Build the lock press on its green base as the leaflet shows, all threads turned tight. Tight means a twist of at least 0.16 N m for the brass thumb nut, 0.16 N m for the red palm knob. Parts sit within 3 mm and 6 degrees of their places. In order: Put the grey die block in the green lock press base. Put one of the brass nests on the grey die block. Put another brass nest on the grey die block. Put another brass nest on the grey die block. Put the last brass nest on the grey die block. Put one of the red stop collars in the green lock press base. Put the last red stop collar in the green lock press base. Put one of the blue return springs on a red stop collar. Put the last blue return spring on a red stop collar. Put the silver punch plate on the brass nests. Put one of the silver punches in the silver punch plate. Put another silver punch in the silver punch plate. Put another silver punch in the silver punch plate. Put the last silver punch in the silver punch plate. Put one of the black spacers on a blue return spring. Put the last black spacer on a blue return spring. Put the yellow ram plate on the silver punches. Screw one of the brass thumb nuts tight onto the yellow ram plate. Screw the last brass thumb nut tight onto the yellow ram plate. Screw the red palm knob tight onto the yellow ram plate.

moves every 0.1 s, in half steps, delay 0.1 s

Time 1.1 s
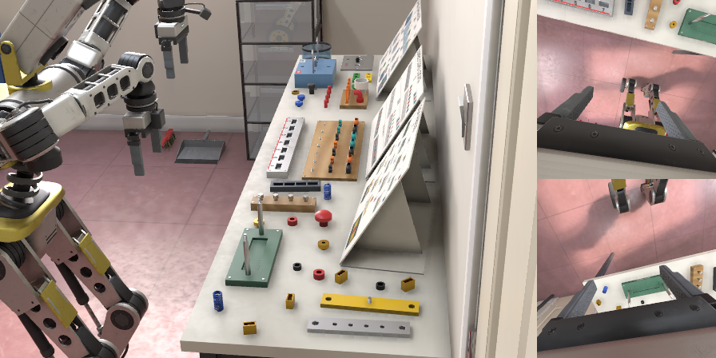C526 R426679636500600500519500598110e384634578 L435656727500600500481500402110e398613788

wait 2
L504500500499500497500
L508500501496498494500
L514500503495498491500
L520498504494498489500e485500509
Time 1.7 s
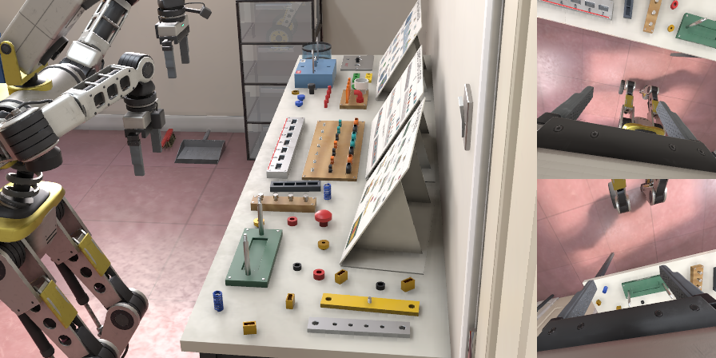C526 R426679636500600500519500598110e384634578 L436656727503600498482498402110e398614789

L525498502491498485500e480498511
L529496503489498480500e478502517
L536494506486498477500e477506521
L542490508485498472500e475508524
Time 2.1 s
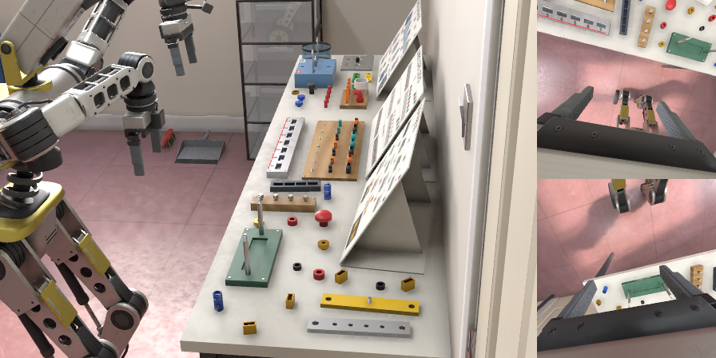C526 R426679636500600500519500598110e384634578 L442655728515598491483493402110e394614791

L544486509484500470500e472512526
L546482508483500467500e470514527
L550476510481502462500e469518528
L551470512480504459500e466520531
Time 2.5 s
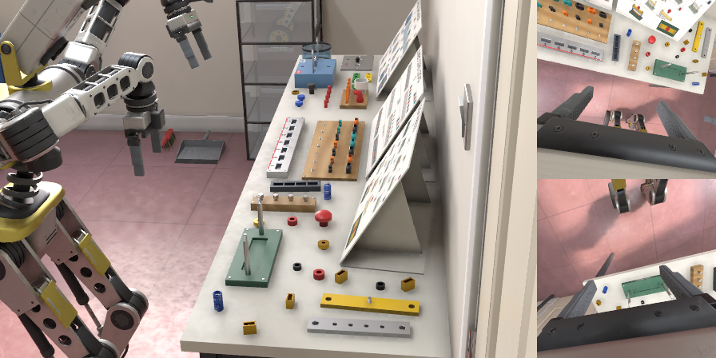C526 R426679636500600500519500598110e384634578 L452652730538590479481485403110e389617797

L549464513481506458500e468526532
L547458511480506453500e468530530
L544450509482508449500e468534530
L537442509482512448500e470538531
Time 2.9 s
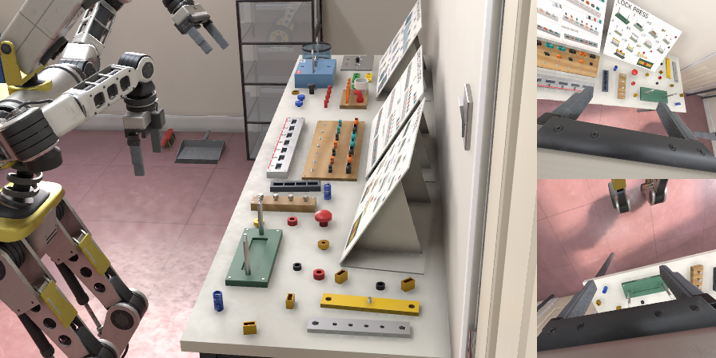C526 R426679636500600500519500598110e384634578 L463644733564568464470479407110e381622803

L531434508482514443500e473544530
L523428507484516439500e475550531
L514424508487516436500e480554529
L504420510490516433500e484554524
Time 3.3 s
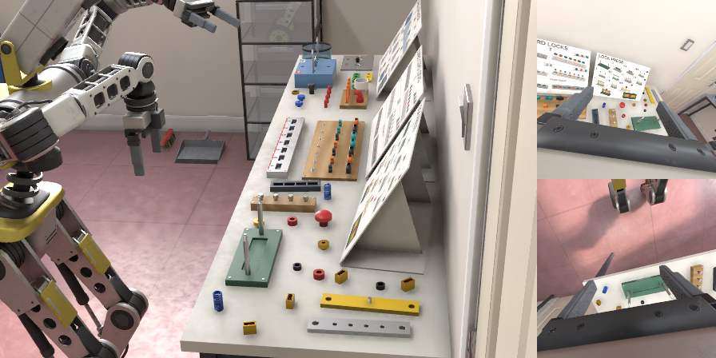C526 R426679636500600500519500598110e384634578 L469629735581531450452486414110e376631810

L495422511495516431500e490554520
L489426511502514432500e495552517
L481432510506510431500e504552512
L474440505509510430500e509552510
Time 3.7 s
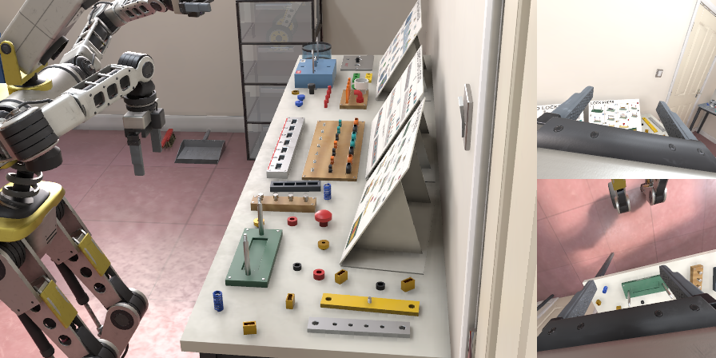C526 R426678636500600500519500598110e384634578 L467612737579488440442513420110e373643814

L467448495513510430500
L460458486515510431500
L450470473518512430500e527544502
L440480461520514428500e533538498
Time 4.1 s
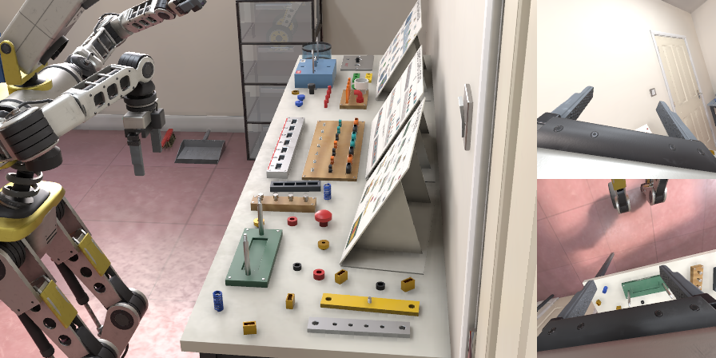C526 R426679636500600500519500598110e384634578 L459602735559457432453550428110e376653816

L435494448524516430500
L430508439527518429500e543528489
Re499496502 L426522433529518430500e544518488
Re499498502 L425536431529520428500e545508486
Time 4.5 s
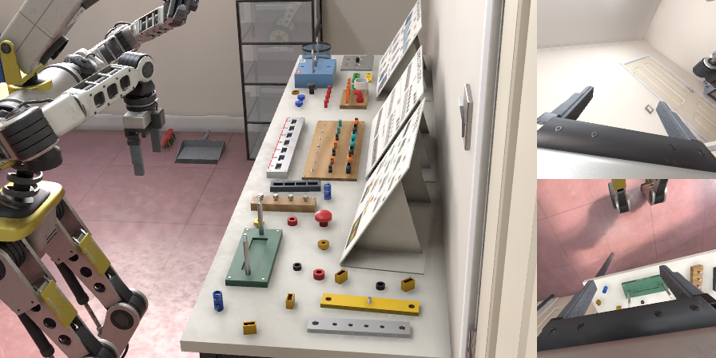C526 R426678636500600500519500598110e384634578 L446601725528449419477578442110e384660815

L418550421534522421500e552502482
Re499496502 L425566424537522424500e549492479
Re497498501 L434578434537522429500e545486479
Re503508499 L439586443537524429500e544480477
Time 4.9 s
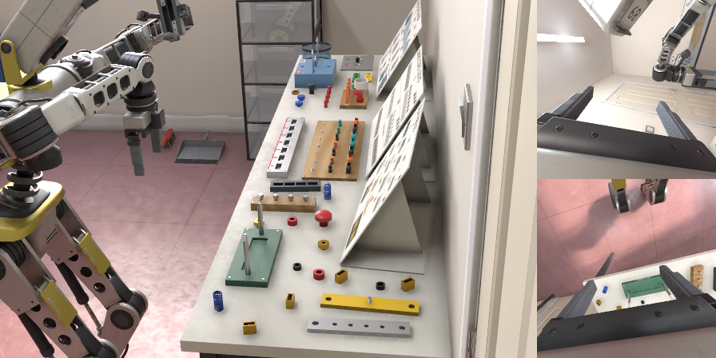C526 R426679636500600500519500598110e384633578 L428614707486469406523591467110e394661811

L449594451539526431500e539472477
L459602462540526432500e538468475
L471604475542526435500e535464473
L483606489544526440500e527460476
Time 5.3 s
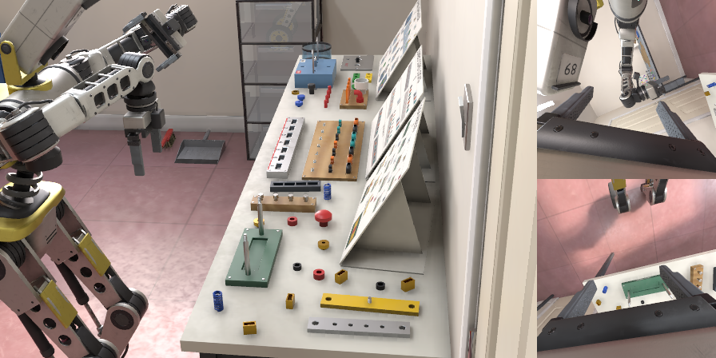C526 R426678636500600500519500598110e384634578 L418635698462512408564575483110e403655806

L495602502545524443500e520456478
L506594513544524444500e515454478
L515586526544524449500e513454477
L524578536547522454500e508454480
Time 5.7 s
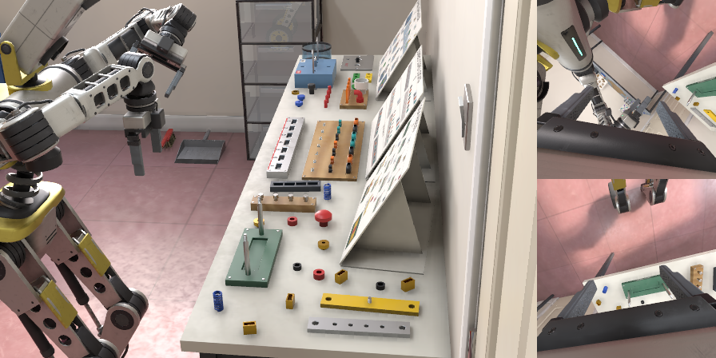C526 R426679636500600500519500598110e384634578 L418656699461557427588547489110e407646801

L530566542545518458500e504456480
L535554547543516463500e500458483
L537542552541516467500e498460484
L537530552538514470500e495462485
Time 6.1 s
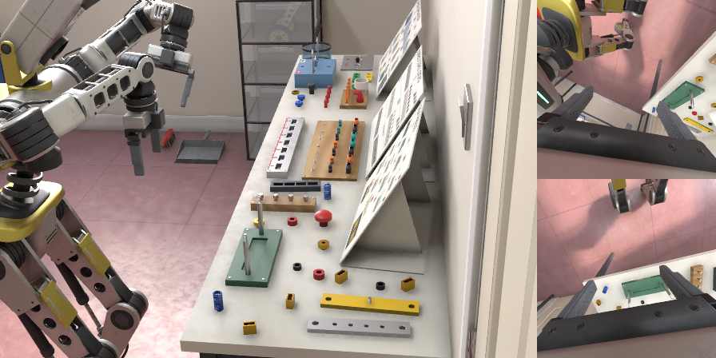C526 R426679636500600500519500598110e384634578 L424669707472584453596525488110e408637797

L535520551537510474500e493464486
L534514550533508477500e492468488
L531508547530506480500e491474490
L527502541526506483500e493476491
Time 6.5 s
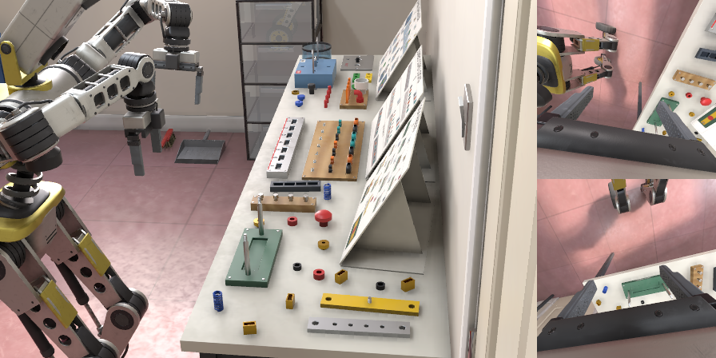C526 R426679636500600500519500598110e384634578 L432674720489598482598508484110e407630795

L523500535522504487500e495480491
L517498528517502490500e494484493
L511498520512502492500e495490496
L508498512509502495500e497492497
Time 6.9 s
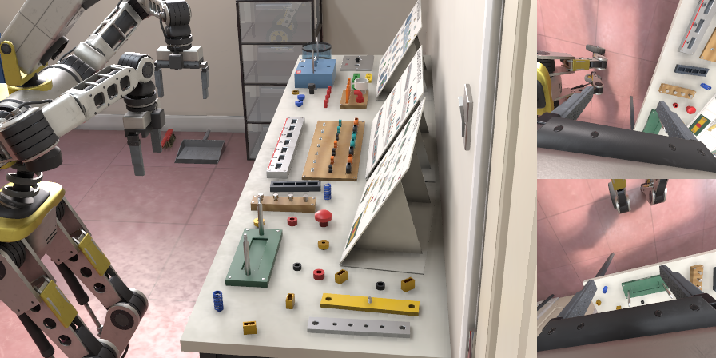C526 R426679636500600500519500598110e384634578 L437674727499600497598501482110e405625793

L504500506
hold
hold
B501500500
B507500500
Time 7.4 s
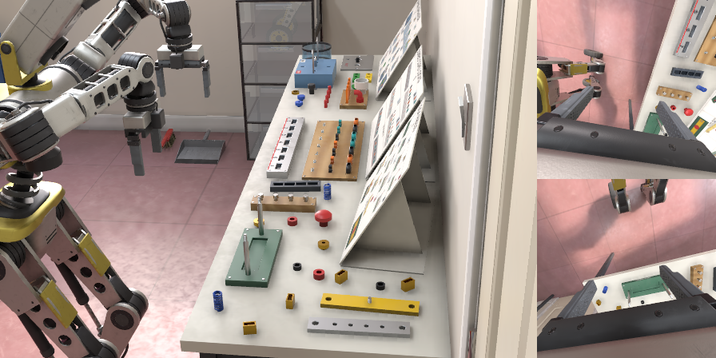C526 R426679636500600500519500598110e384634578 L437674728500600500598500481110e405624792

L500500500 B518500500
B532500500
B544500500
B553500500
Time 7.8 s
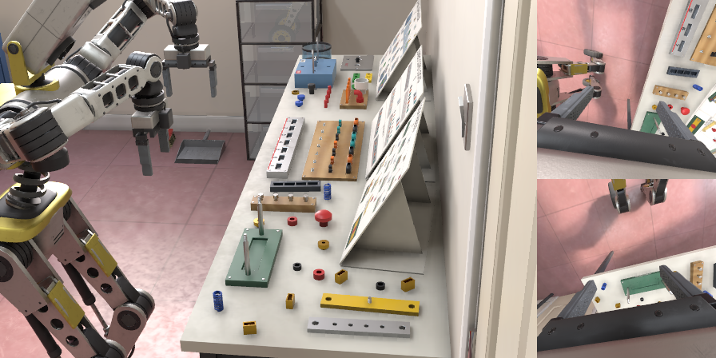C526 R433678635500600500519500598110e392634577 L444674727500600500598500481110e412624791

B559500500
B562500500
B562500500
B559500500
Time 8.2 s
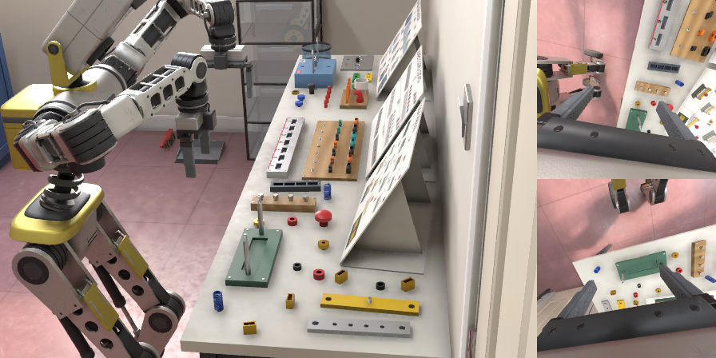C526 R458679630500600500519500598110e416634572 L469674722500600500598500481110e437624786

B554500500
B546500500
B535500500
B522500500
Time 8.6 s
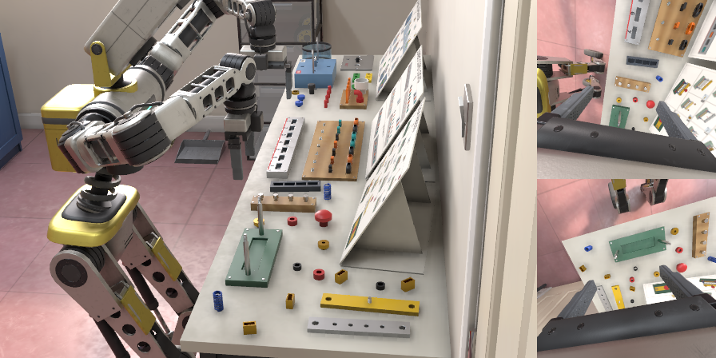C526 R479679626500600500519500598110e440634567 L491674718500600500598500481110e460624782

B509500500
hold
hold
hold
